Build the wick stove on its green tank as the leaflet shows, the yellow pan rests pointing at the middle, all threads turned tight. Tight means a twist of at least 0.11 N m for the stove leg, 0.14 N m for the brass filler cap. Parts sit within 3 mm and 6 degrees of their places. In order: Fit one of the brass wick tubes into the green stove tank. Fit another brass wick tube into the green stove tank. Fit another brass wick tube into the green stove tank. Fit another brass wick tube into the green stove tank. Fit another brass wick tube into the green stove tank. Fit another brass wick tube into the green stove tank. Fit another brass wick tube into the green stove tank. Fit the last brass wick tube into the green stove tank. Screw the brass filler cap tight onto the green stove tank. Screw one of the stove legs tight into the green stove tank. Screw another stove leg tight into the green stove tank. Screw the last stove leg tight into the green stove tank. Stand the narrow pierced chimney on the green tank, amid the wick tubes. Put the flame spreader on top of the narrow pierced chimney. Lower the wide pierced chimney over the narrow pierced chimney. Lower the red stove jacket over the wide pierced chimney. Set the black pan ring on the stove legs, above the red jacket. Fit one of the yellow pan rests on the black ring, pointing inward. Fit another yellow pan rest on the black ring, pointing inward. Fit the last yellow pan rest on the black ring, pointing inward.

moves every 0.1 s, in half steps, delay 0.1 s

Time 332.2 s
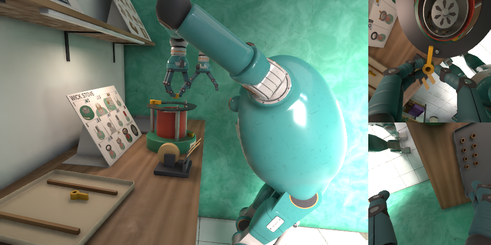C514 R525531583500600500409500542126t500414639i512585640m488584640e594476614 L493528490499600500592501539015t500516644i512484646m488484646e490465417

L506520515500506500500
L502516504
L502506501
hold
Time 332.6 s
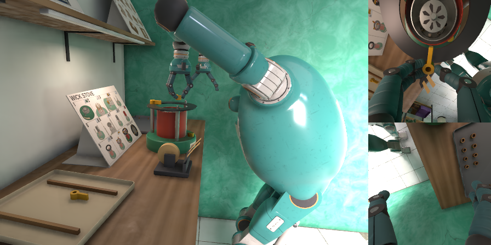C514 R525531583500600500409500542126t500414639i512585640m488584640e594476614 L495531493499600500594501534015t500516644i512484646m488484646e489466419

hold
L500510503
L498522506500498503500e500498510
L498526509501498506500
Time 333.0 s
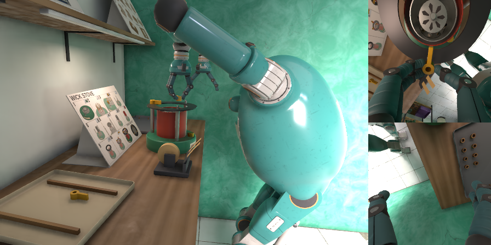C514 R525531583500600500409500542126t500414639i512585640m488584640e594476614 L495533493499600500594501535015t500516644i512484646m488484646e489466420

L500522510501498506500
L499516504
L500508500
L500508500
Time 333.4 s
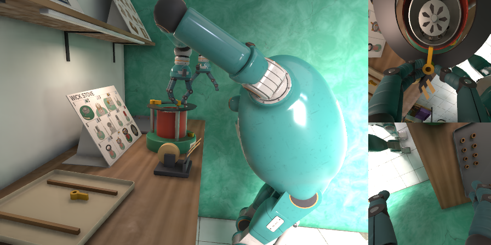C514 R525531583500600500409500542126t500414639i512585640m488584640e594475614 L494537495496600500593504536015t500516644i512484646m488484646e488466422

L500510500
L500512500
L500512500
L500514500
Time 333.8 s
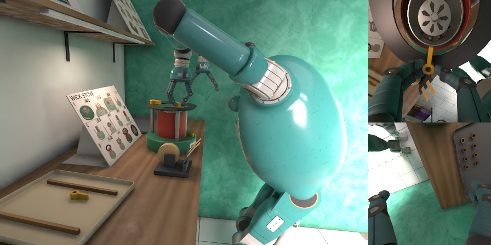C514 R525531583500600500409500542126t500414639i512585640m488584640e594475614 L494540495496600500593504536015t500516644i512484646m488484646e487467422

L500512500
L500508500
hold
hold
